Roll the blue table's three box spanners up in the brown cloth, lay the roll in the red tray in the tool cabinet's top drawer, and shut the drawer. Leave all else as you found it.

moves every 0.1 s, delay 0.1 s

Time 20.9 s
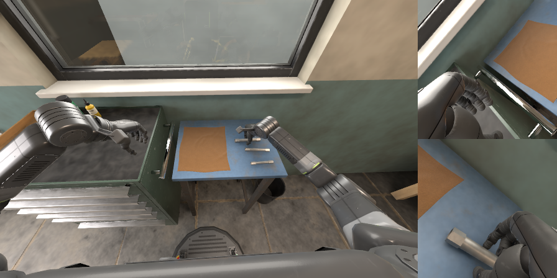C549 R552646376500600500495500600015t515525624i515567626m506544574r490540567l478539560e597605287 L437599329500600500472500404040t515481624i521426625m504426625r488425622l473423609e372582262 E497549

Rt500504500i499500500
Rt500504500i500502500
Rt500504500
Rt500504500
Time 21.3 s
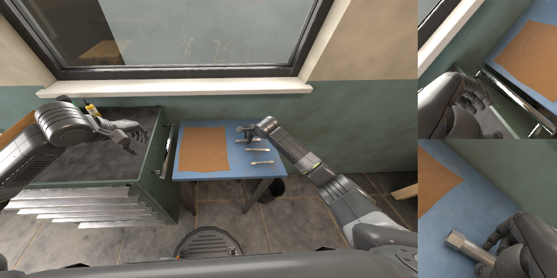C549 R552646376500600500495500600010t515530624i515567626m506544575r490540567l478539560e597605287 L437599329500600500472500404040t515481624i521426625m504426625r488425622l473423609e372582262 E497549

Rt500504500
Rt500504500
Rt500504500
Rt500501499i500497499r500500499
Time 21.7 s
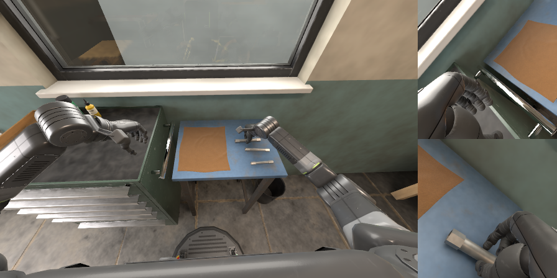C549 R552646376500600500495500600006t515534624i515567626m506544575r490540567l478539560e597605287 L437599329500600500472500404040t515481624i521426625m504426625r488425622l473423609e372582262 E497549

Rt500506498i501491498m500500498r500500498l500500498
Rt501512496i502485496m500500497r500500497l501500497
Rt501515494i502484495m500500497r500500497
Rm500500497r500500497l501501497
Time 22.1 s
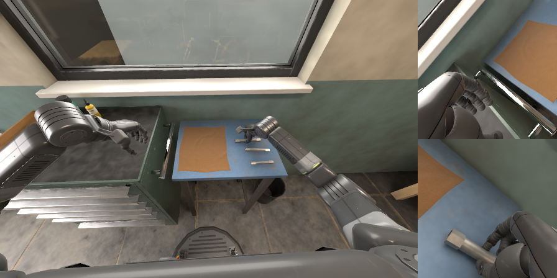C549 R552646376500600500495500600003t515535624i516564625m506544572r490540564l479539558e597605287 L437599329500600500472500404040t515481624i521426625m504426625r488425622l473423609e372582262 E497549

Rt501515494m500500497r500500497
Rm500500497r500500497l500500498
Rt502515495m500500497r500500497l500500498
hold
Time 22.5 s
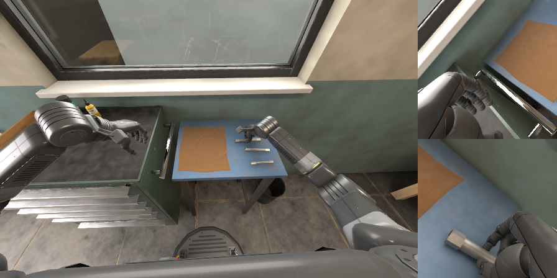C549 R552646376500600500495500600003t515536623i515564625m506544568r490540560l479540554e597605287 L437599329500600500472500404040t515481624i521426625m504426625r488425622l473423609e372582262 E497549

R500498499m500500497r500501497l500501498
R500491499
R498483499m500500497l500501498
R487475498r500501499
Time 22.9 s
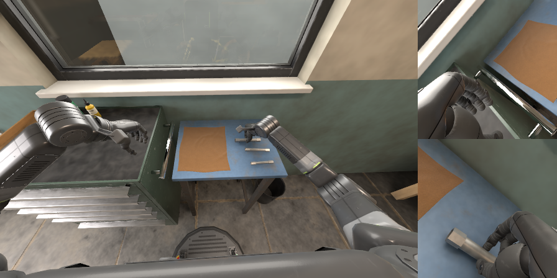C549 R551644376500600500495500600003t515536623i515564625m506544565r490541558l478541552e598605287 L437599329500600500472500404040t515481624i521426625m504426625r488425622l473423609e372582262 E497549

R472471497501501500500
R458479495m500501499r499501499l500501499
R450491494500501500500
R446498493500501500500
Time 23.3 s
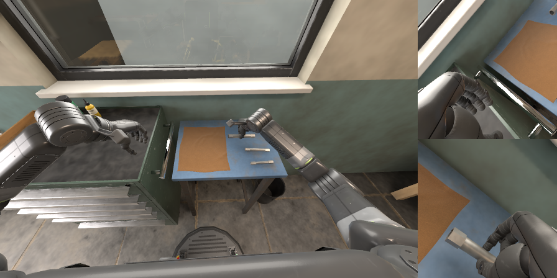C549 R535636374500600500496500600003t515536623i515564625m506545563r490542556l478542551e589605293 L437599329500600500472500404040t515481624i521426625m504426625r488425622l473423609e372582262 E497549

R446499493500502500500r500501499
R446498493e462503514
R447498493500501500500e462501513
R448498493500501500500e460500511
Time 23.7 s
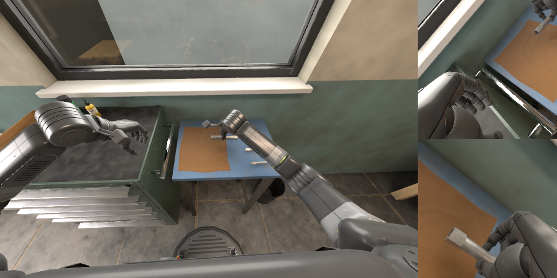C549 R513636372500600500498500600003t516536623i515564625m506545563r490543556l478542551e573607298 L437599329500600500472500404040t515481624i521426625m504426625r488425622l473423609e372582262 E497549

R449501493e459501508 L501499498
R459510495501501501500e467502503
R472519496
R487522497
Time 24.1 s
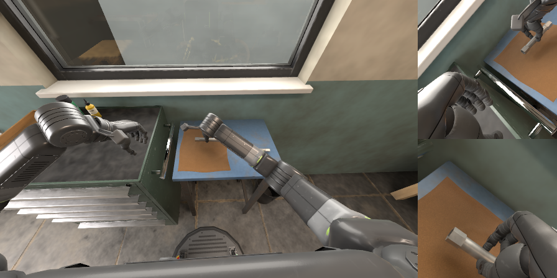C549 R496639370500600500499500600003t516536623i515564625m506545563r490543556l478542551e562607301 L437599328500600500472500404040t515481624i521426625m504426625r488425622l473423609e372582261 E497549

R497518498500500500500
R501510499
hold
R500499499
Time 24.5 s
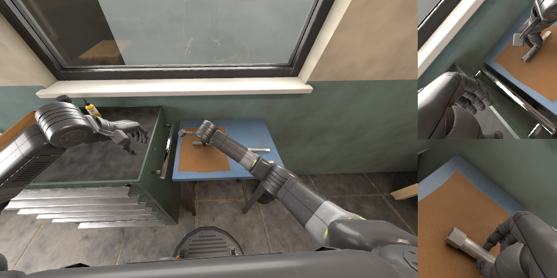C549 R494646370500600500499500600003t516536623i515564625m506545563r490543556l478542551e558610299 L437599328500600500472500404040t515481624i521426625m504426625r488425622l473423609e372582261 E497549

hold
Rt501511497i502489497
Rt500504499i500496499
R502495499t500499500i500501500
